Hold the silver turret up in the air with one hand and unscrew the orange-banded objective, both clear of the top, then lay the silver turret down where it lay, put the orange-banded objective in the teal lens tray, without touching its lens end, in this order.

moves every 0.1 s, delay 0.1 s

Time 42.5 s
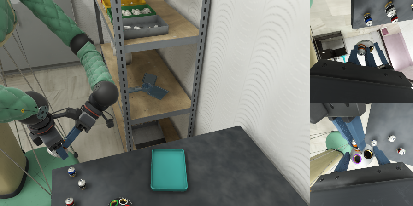C539 R423656380504598521566513426070e379511292 L426655384439558446539462416022e408632530

L498498500534468530500
L499498500534469529500e501499493
L499499500535468530500
L499499500535468529500
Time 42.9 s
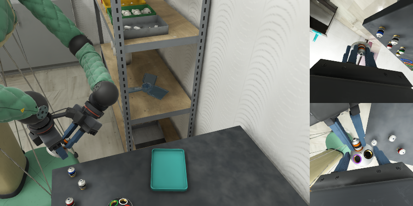C539 R423656380504598521566513426070e380511292 L426655384439557446577527442022e407633529

L499499501534468529500
L499498501534468529500
L499498501534468529500
L499498501534468529500e500498494
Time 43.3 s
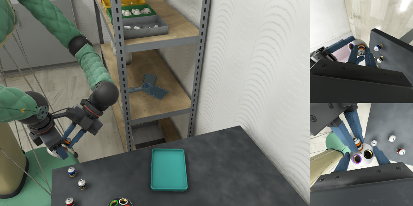C539 R423656380505598521566513426070e380511292 L426655384438557446566575505022e406634529

L500498501535468530500
L500498501534468529500
L500498502534468528500
L500497502533470528500
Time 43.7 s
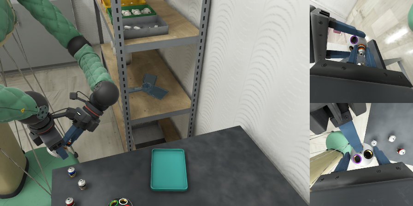C539 R423656380505598521566513426070e379511292 L426655384439557446505571570022e404635528

L500497502529473525500
L500498501522479519500
L500498501511489509500
hold
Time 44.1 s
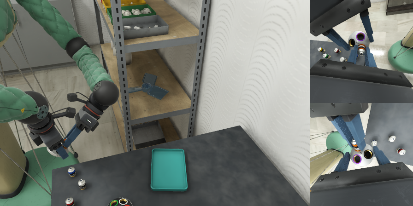C539 R423656381505598521566513426070e379511292 L426655385439557446461537584022e403636527

L500498502500500500500
hold
L500498501499501499511
L500498501498502498500
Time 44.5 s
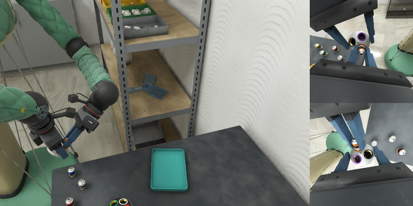C539 R423656381505598521566513426070e379511292 L426655385439557446457534584022e403636527

L499498501492507493500
L499498501481517483500
L498498501472526476500
L498499501469529474500
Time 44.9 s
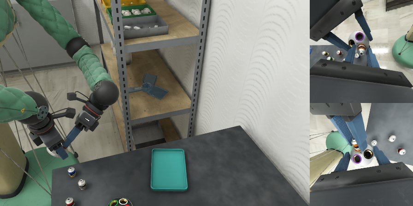C539 R423656380505598521566513426070e379511292 L426655385439558446480555581033e403635528

L499499500469529473500e507494497
L499499500469528473500
L499499501468529473500
L498499501468530473500
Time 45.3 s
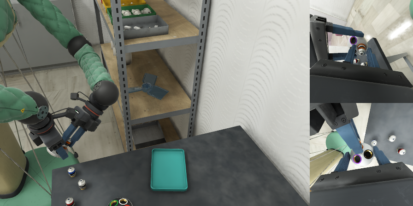C539 R423656380505598521566513426070e379511292 L426655384439558446537581545033e405634528

L498498500468529473500
L498499500469529474500
L499499501472526476500
L499498501480518483500
